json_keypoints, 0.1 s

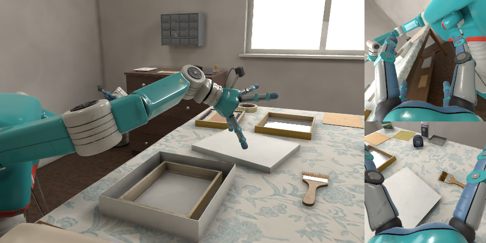R 749 -391 143, 85 -25 -47, -52 -59 -62, 126, tips 0 -104 101, 104 0 100, 0 104 100, -104 0 100. L 404 197 60, -42 -90 -7, -90 41 10, 126, tips 0 73 123, 73 0 123, 0 -73 123, -73 0 123. Camera 284 -1045 361, 34 90 -28, 94 -35 -1
{"right": {"points": [647.5, -361.7, 198.9, 786.9, -348.2, 187.9, 711.6, -434.5, 97.3], "thumb": [0.0, -103.8, 100.5], "index": [103.9, 0.0, 100.4], "middle": [0.0, 103.9, 100.4], "ring": [-103.9, 0.0, 100.4]}, "left": {"points": [454.3, 305.8, 68.9, 337.6, 227.6, 67.3, 469.8, 167.1, 52.9], "thumb": [0.0, 72.7, 123.1], "index": [72.8, 0.0, 123.1], "middle": [0.0, -72.8, 123.1], "ring": [-72.8, 0.0, 123.1]}}

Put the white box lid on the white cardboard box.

{"right": {"points": [648.1, -361.9, 198.4, 787.4, -347.3, 187.8, 713.2, -435.4, 97.9], "thumb": [0.0, -104.4, 99.2], "index": [105.3, 0.0, 98.6], "middle": [0.0, 105.6, 98.5], "ring": [-105.4, 0.0, 98.6]}, "left": {"points": [454.3, 305.9, 68.7, 337.7, 227.6, 67.1, 469.9, 167.2, 52.8]}}
